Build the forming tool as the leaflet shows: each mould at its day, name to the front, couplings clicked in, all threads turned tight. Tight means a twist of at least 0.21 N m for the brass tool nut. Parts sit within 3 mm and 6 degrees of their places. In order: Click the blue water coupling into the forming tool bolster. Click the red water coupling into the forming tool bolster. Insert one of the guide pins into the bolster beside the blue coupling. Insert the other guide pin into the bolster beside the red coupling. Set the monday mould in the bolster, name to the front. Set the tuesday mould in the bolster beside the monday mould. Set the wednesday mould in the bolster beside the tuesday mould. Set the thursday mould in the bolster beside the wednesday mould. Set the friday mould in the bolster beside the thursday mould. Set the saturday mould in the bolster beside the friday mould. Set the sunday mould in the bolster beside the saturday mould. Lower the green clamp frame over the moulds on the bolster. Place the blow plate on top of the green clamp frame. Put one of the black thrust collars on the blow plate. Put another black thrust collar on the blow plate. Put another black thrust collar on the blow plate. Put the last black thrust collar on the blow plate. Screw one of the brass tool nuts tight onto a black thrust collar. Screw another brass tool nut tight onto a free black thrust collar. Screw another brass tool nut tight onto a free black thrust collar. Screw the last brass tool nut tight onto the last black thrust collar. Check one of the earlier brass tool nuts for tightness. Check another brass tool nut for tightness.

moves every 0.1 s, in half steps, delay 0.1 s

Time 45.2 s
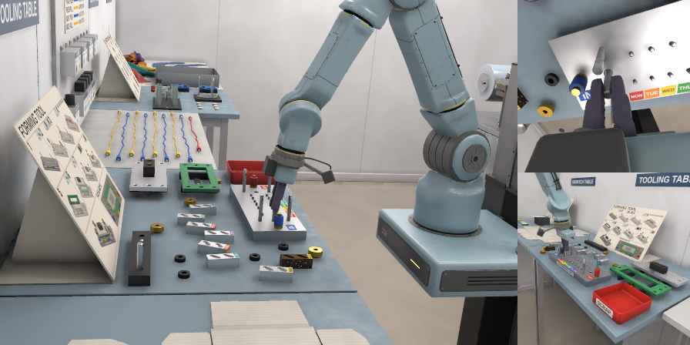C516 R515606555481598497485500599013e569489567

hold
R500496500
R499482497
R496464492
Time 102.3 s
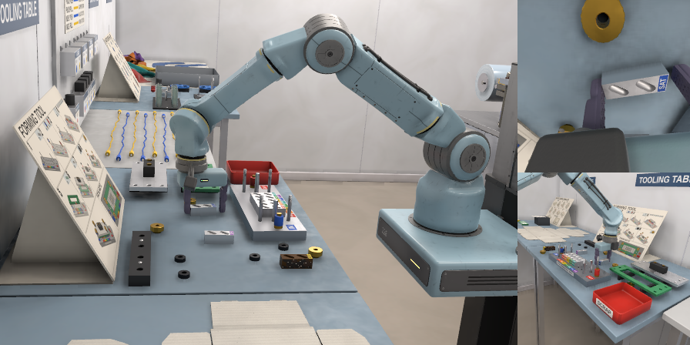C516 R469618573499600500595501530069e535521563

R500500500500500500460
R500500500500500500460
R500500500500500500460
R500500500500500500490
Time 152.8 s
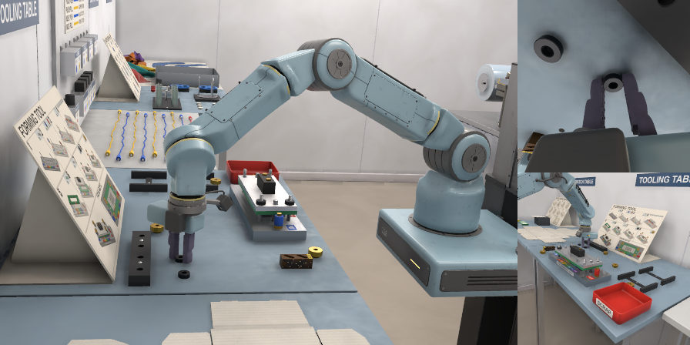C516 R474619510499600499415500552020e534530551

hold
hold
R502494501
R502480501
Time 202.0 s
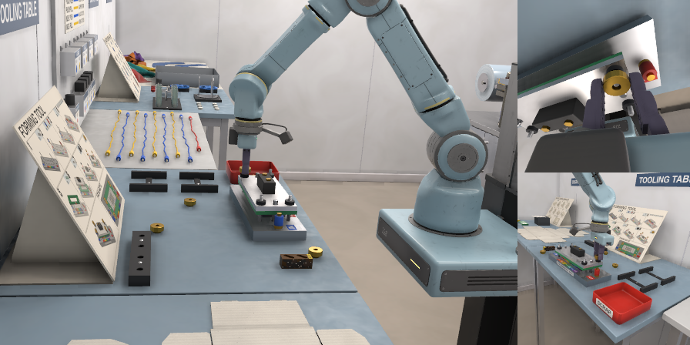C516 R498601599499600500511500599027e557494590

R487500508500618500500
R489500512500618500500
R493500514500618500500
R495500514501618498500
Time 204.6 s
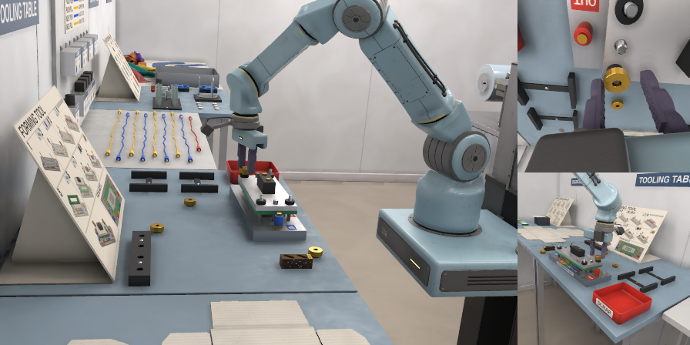C516 R496599606499600500548500412038e551502567

R482474487500444500500
R474482482500424500500
R470492480500412500500
R472498478500412500500
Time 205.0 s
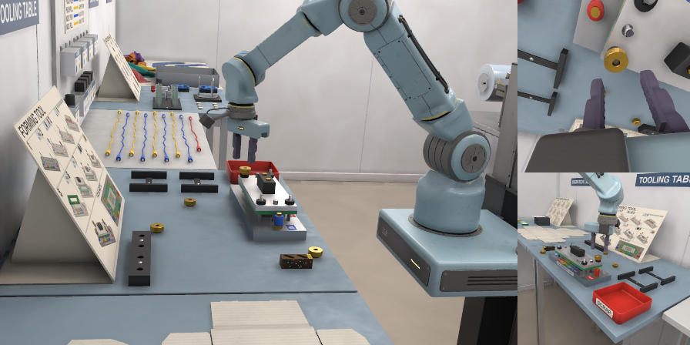C516 R493593603499600500578500438038e553499570

R472502478500410500500
R470506477500410500500
R469506478500408500500
R470506477500408500500
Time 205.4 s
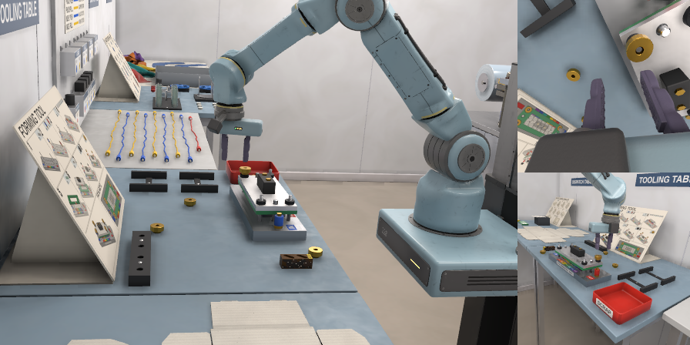C516 R486594598500600500600500500038e551500575

R472508478500408500500
R470512477500408500500
R470512480500408500500
R469514478499408502500
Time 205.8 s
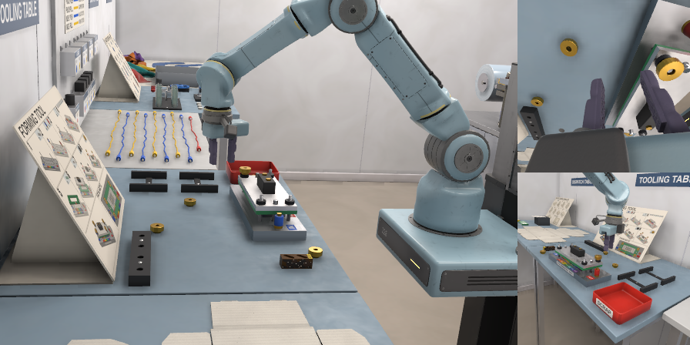C516 R480595593500600500577500564038e548502580

R470516477499408502500
R470522477500408500500
R473526479500414500500
R474536482500418500500
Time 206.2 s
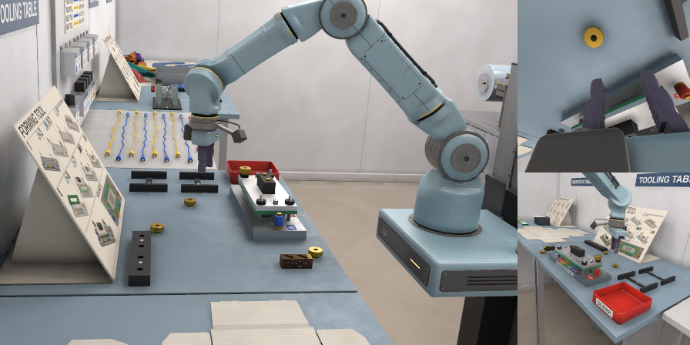C516 R473599589500600500518500598038e543506584

R479540485499436502500
R487538491499462502500
R496528495500482500500
R498514499
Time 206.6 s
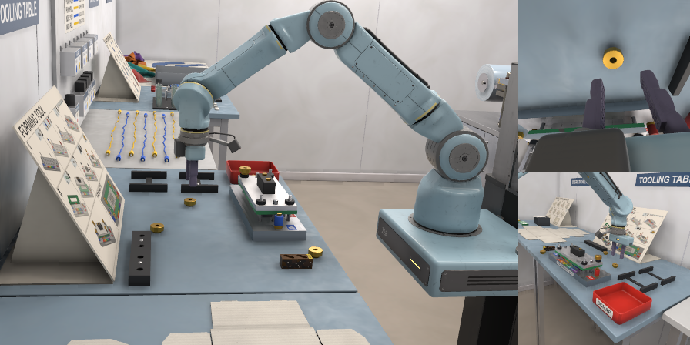C516 R469607585500600499471500596038e538513587

R500504500
hold
hold
R501510498
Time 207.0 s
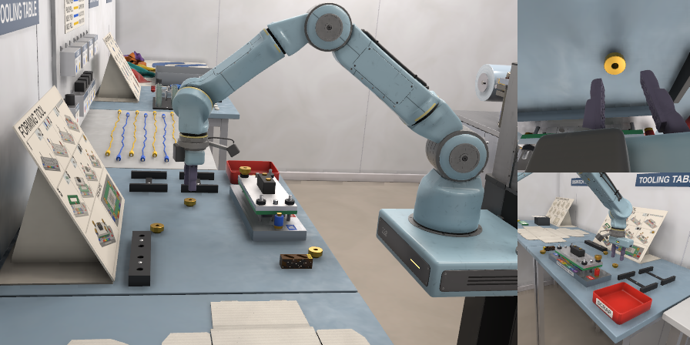C516 R468609585500600500468500595038e537514587

R501522498
R501530498
R501530498
R501528498
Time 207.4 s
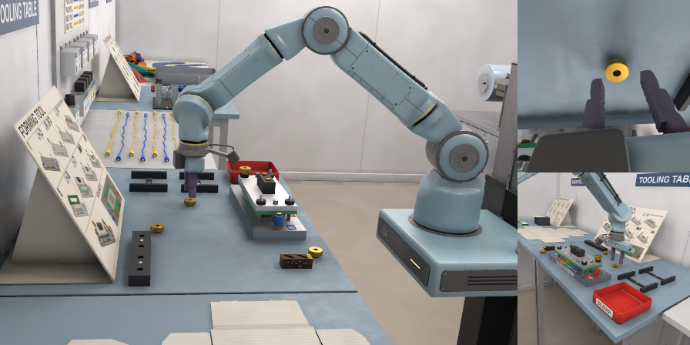C516 R469614585500600500469500595038e535516587

R500524500
R499516502
R499508504
hold
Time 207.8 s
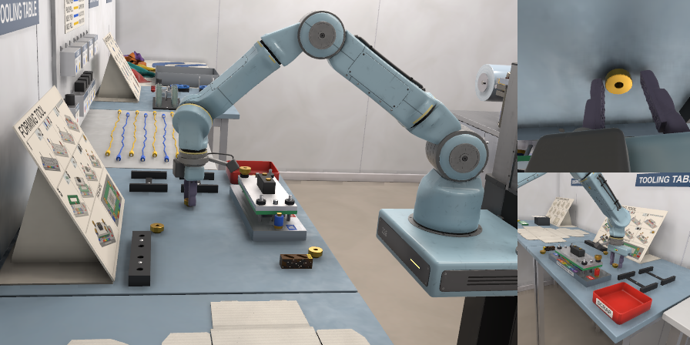C516 R469618585500600500469500595038e534518587

hold
hold
R500500500500500500462
hold
hold
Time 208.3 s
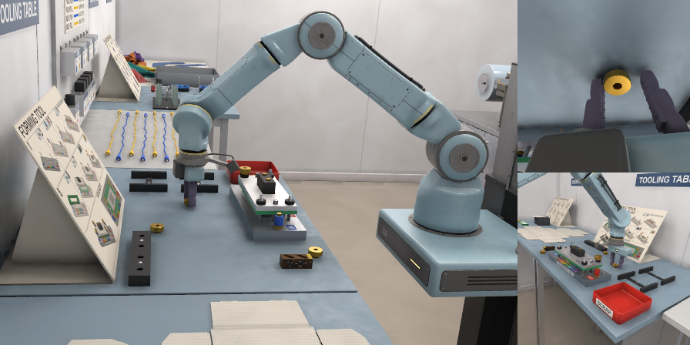C516 R469618585500600500469500595034e534518588

hold
hold
hold
R500492500
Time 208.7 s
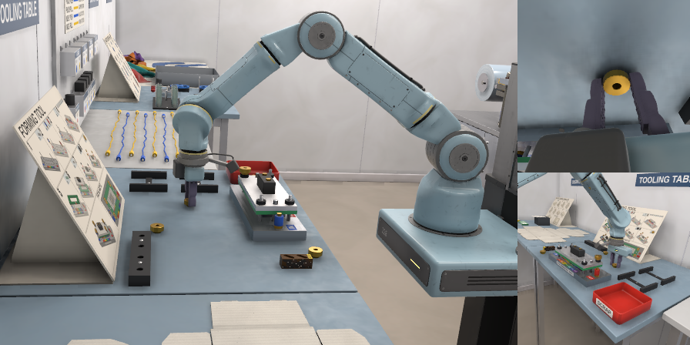C516 R469618585500600500469500595027e534518588

R501476498500498500500
R511454495499484502500
R525434488499462502500
R541430482500440500500
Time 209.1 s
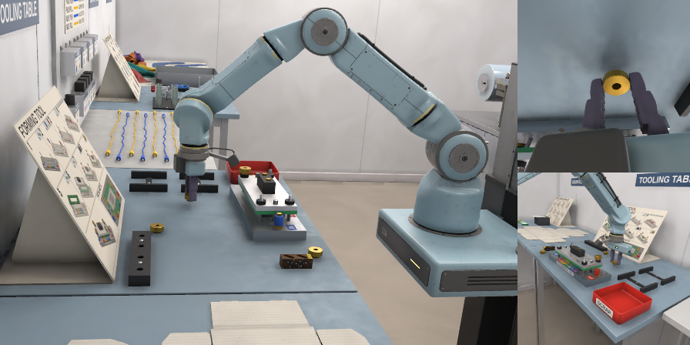C516 R470611585499600499461500592027e538512589

R556440475501420498500
R564456471500408500500
R565468469500406500500
R564476471500406500500
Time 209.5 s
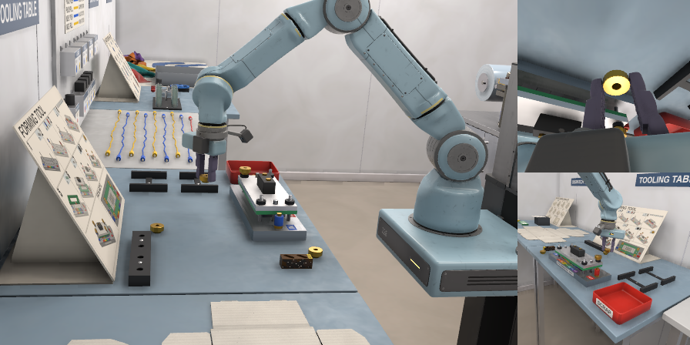C516 R481600580499600500420500560027e547503591

R565482469500406500500
R565488472500406500500
R564490471500406500500
R565490469500404500500
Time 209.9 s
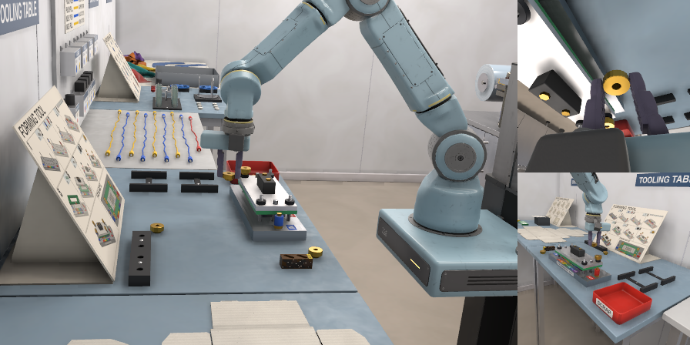C516 R495596573499600500400499494027e556495594

R565490469500406500500
R565492469500406500500
R564492471500406500500
R563494473500408500500
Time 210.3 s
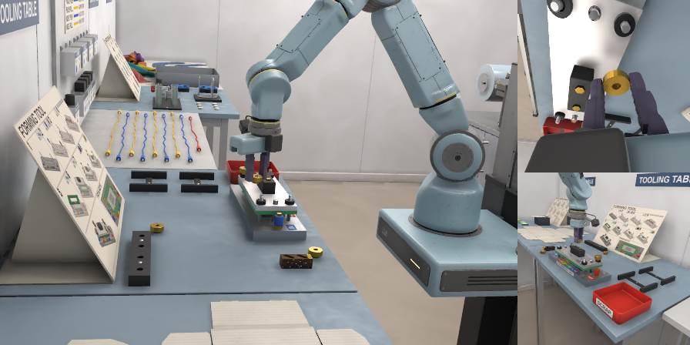C516 R511594566499600500436499424027e566489596

R557498474501416498500
R544504479501432498500
R532512486498454499500
R517514493498476499500
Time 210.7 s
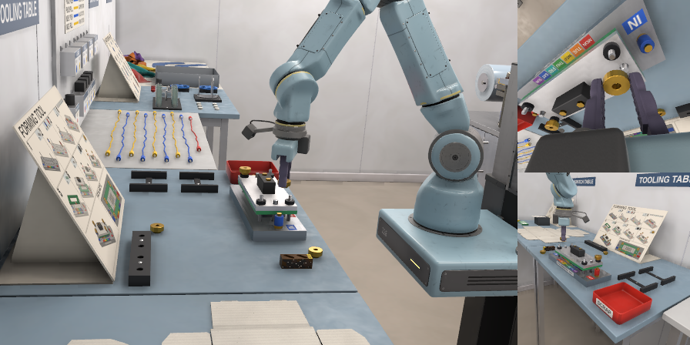C516 R522594561499600500487500401027e569487597

R507508497500490500500
hold
hold
hold
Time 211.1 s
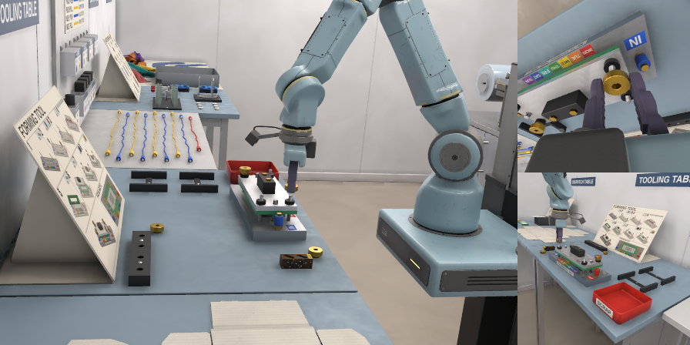C516 R523596560499600500495500400027e569488597

R499506502
R499510504
R501512503
R502510501
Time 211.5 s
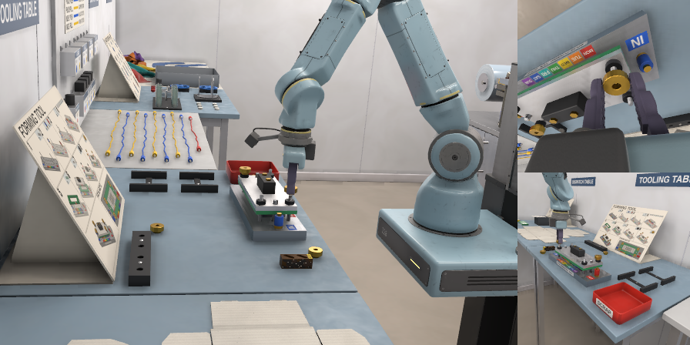C516 R523597561499600500494500400027e568488597

R500508500
R500508500
R500506500
R500504500499508497500
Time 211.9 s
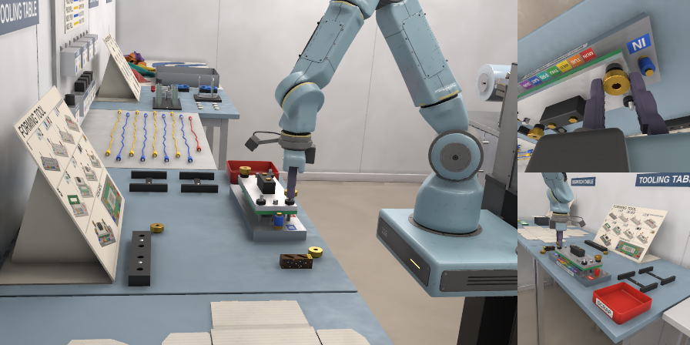C516 R523599561499600500495500400027e566489597

R506502499498548499500
R509502497500590500500
R512502494500608500500
R510502492500612500500
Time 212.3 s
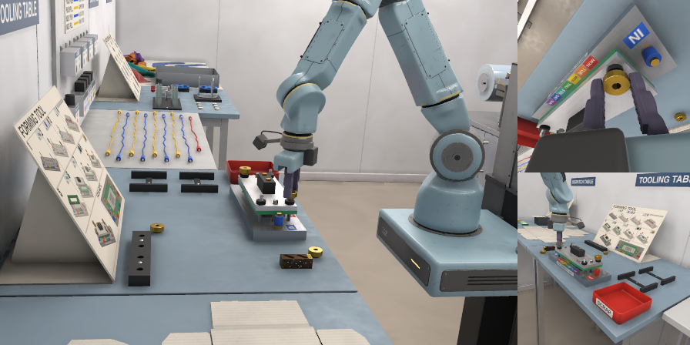C516 R525600560499600500443499418027e569487592

R508502488500612500500
R506502487500614500500
R504502488501612498500
R502502487501612498500
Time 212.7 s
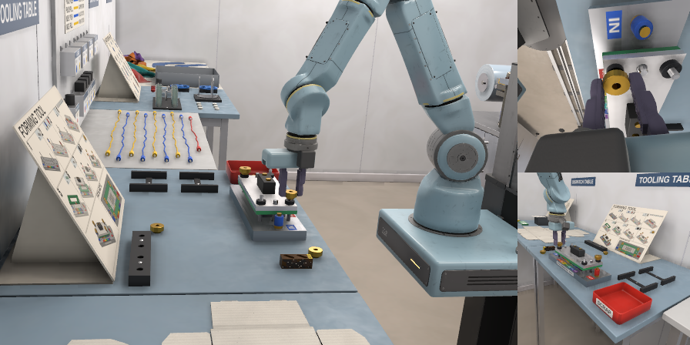C516 R526600558499600500402499478027e571486587

R497502486500614500500
R495502487500616500500
R494502488500618500500
R491502489500620500500
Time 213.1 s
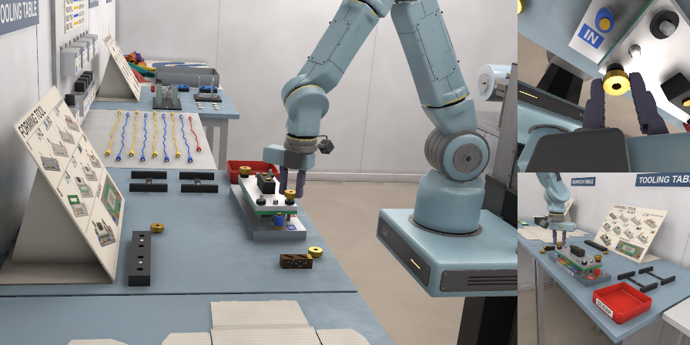C516 R526600555499600500426500568027e573486578

R488502492501620498500
R487502494498618499500
R487502498500616500500
R487504501500618500500
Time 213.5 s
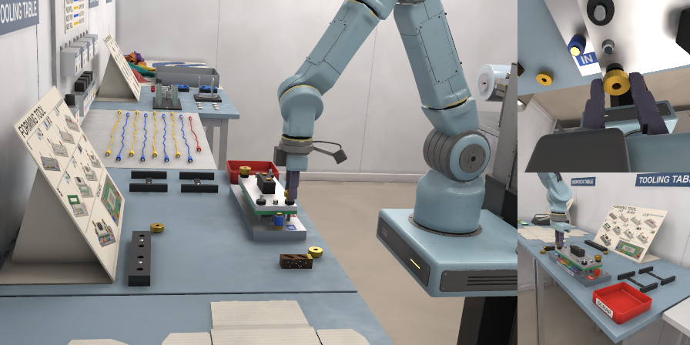C516 R523600554500600500506500600027e573486571

R488504504500620500500
R488504506500618500500
R492504509500620500500
R493504510500620500500
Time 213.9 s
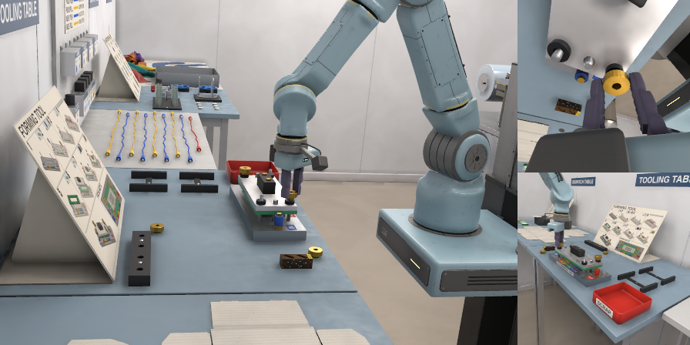C516 R521600556499600499581501558027e574487565

R496504512500618500500
R499504512500618500500
R501504513500620500500
R505504511500618500500
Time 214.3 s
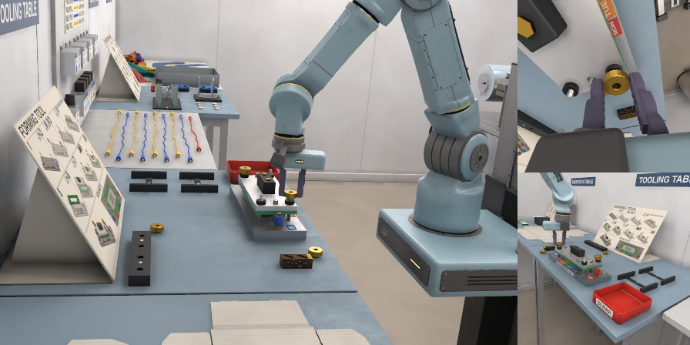C516 R520600558499600499597501474027e575489558

R508504510500620500500
R510504510500618500500
R511504505500618500500
R512504504500618500500
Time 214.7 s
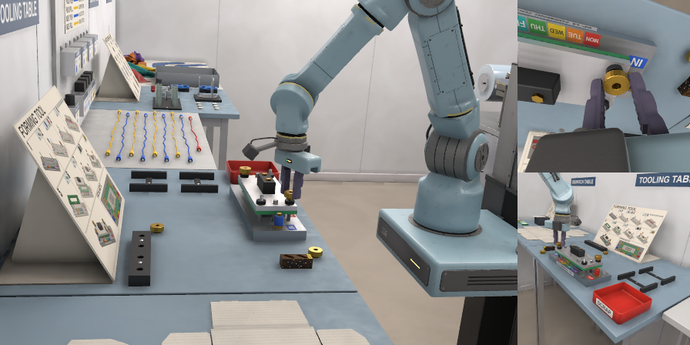C516 R522600561499600500540500408027e578490550

R514504500500618500500
R514504497500618500500
R509502497500586500500
R505502496500538500500
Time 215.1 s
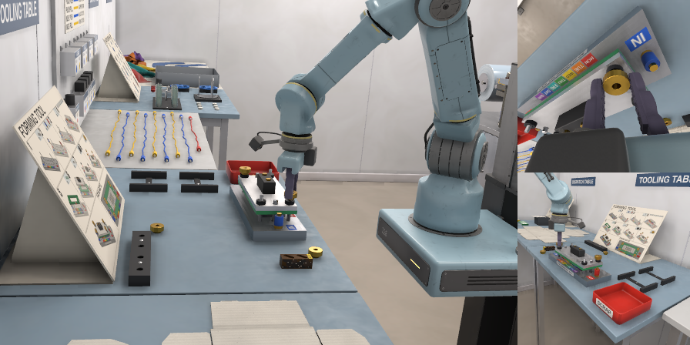C516 R524600561499600500463500407027e581494539

hold
hold
R501504498500500500510
R501504498500500500508
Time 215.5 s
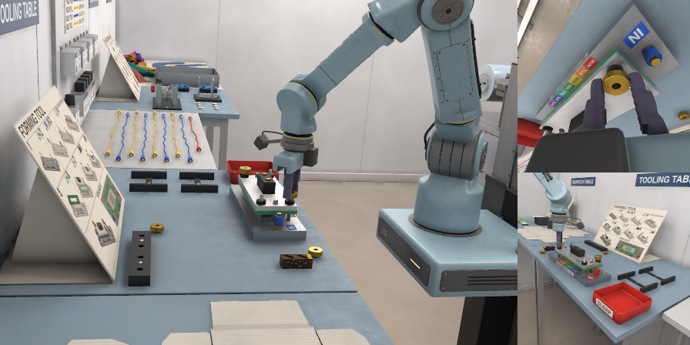C516 R525600561499600500458500409029e581495538

R499502497
R499502497498498499500
R498502499498486499500
R492502504498446499500
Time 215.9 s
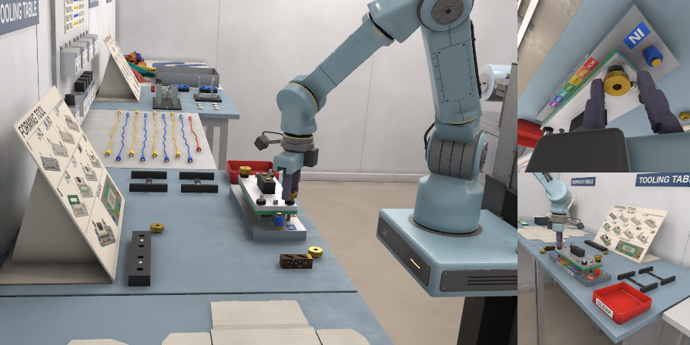C516 R525600561499600500461500408035e581495539

R487502508500408500500
R484500506500388500500
R484500499500384500500
R485500494500386500500
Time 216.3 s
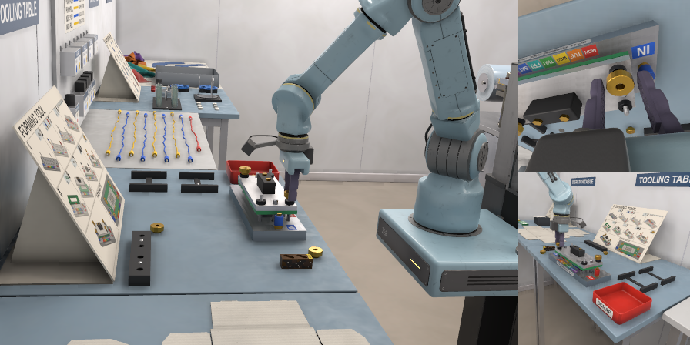C516 R522600562499600500535500406035e577491549

R486500493500386500500
R489500488498388499500
R491500484498388499500
R494500484500390500500
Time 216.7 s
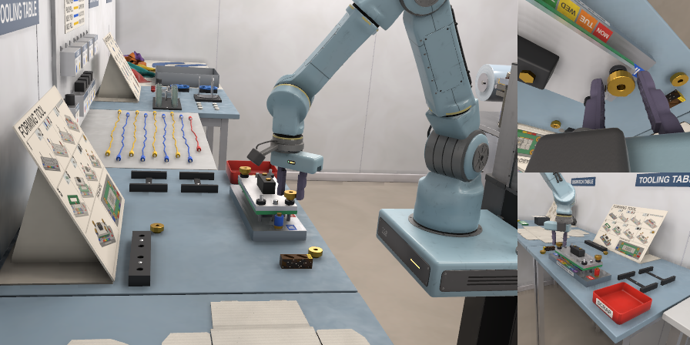C516 R519600559500600499594500465035e574489557

R499500484500388500500
R501500484500386500500
R505500486500386500500
R509500487500388500500
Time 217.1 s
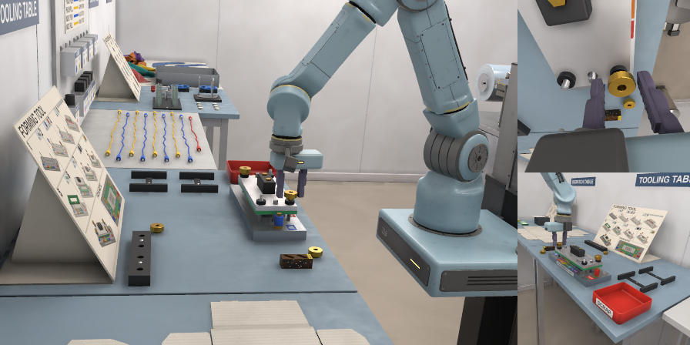C516 R519600556499600500593501537035e573489561

R511500488500388500500
R514500490500388500500
R515500493500390500500
R517500497500388500500
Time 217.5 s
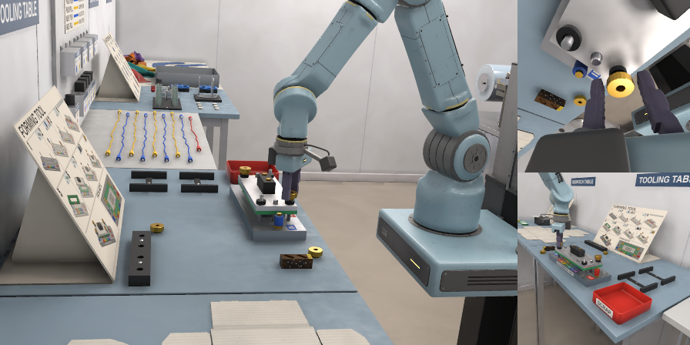C516 R522600554499600500524500597035e572487569

R517500500500386500500
R517500504500388500500
R514500507500388500500
R513500509500390500500
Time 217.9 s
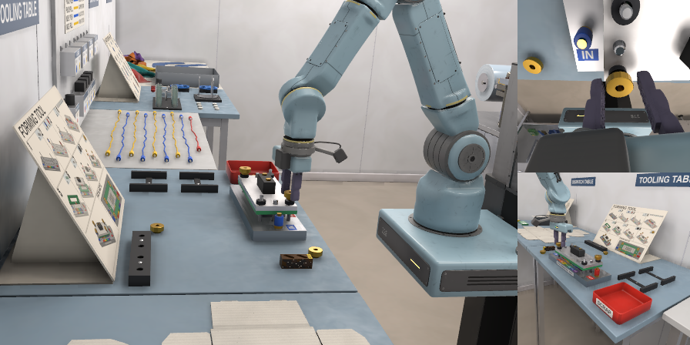C516 R525600554499600500443500582035e572486575

R511500512500388500500
R507500515500390500500
R506500516498386499500
R501500516498388499500
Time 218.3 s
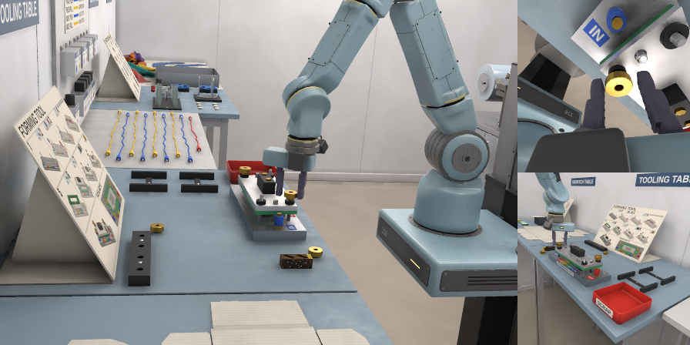C516 R527600557500600500401500511035e572486583

R497500518500388500500
R494500515500386500500
R491500513500388500500
R488500511499388502500
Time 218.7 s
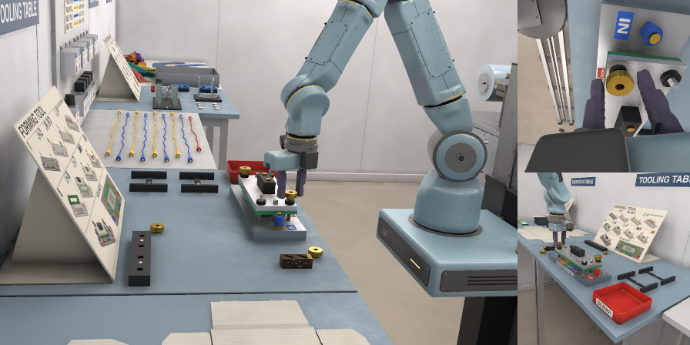C516 R526600560500600500426500433035e569487590

R487500508500388500500
R485500504500388500500
R484500499500396500500
R490500500500438500500
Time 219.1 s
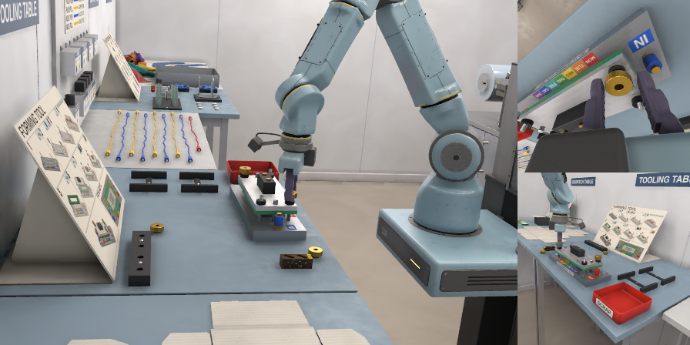C516 R523600561499600500498500400035e565490598

hold
R500500500498498499500
hold
hold
